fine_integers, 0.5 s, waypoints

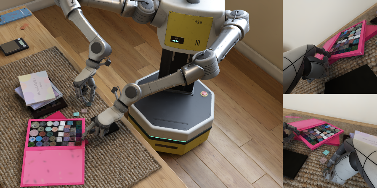R 583 -402 29, 33 29 -90, 62 -79 -2, 3, tips 16 36 134, 17 65 136, 7 47 80, -11 44 71. L 752 -322 8, 24 -20 -95, -75 58 -31, 0, tips 27 -85 102, 31 -118 131, 6 -44 71, -10 -41 63. Camera 1711 -99 1319, -68 -4 -73, -14 99 8
58283,-40150,2855,-27502,-9417,-6196,336,1619,3635,13439,1706,6487,13588,660,4694,8019,-1063,4369,7119,75155,-32159,785,-13048,26735,-4341,0,2715,-8520,10234,3111,-11819,13101,553,-4389,7079,-1048,-4064,6304

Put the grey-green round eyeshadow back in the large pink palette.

58411,-40135,2036,-27494,-9380,-6210,338,1661,3655,13454,1668,6437,13531,654,4688,8020,-1061,4369,7126,74988,-32067,214,-13077,26826,-4034,0,2725,-8491,10256,3017,-10850,13390,568,-4375,6956,-1046,-4067,6296
